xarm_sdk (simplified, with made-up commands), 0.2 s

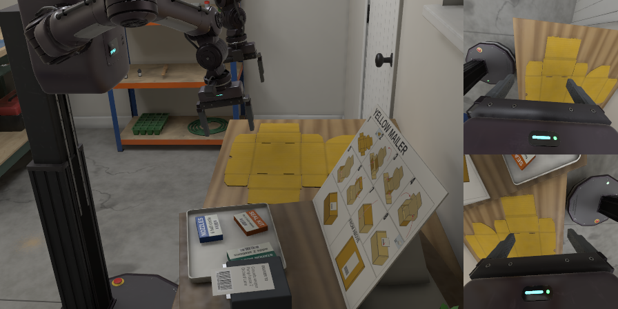R 449 -100 192, 14 5 -99, -99 -1 -14, 110. L 448 298 190, 14 -5 -99, 99 0 14, 110. Base. Camera 640 -1331 728, -14 89 -44, 99 12 -5
right.set_servo_cartesian([449.4, -100.4, 191.6, -172.0, 3.0, -89.0])
right.set_gripper_position(850)
left.set_servo_cartesian([448.4, 298.5, 190.4, 171.9, 3.1, 89.8])
left.set_gripper_position(850)
base.move(0.0, 0.0, 0.0)

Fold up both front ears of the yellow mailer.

right.set_servo_cartesian([451.4, -100.2, 174.2, -172.0, 3.0, -89.0])
right.set_gripper_position(541)
left.set_servo_cartesian([450.5, 298.6, 173.6, 171.9, 3.1, 89.8])
left.set_gripper_position(541)
base.move(0.0, -0.1, 0.0)
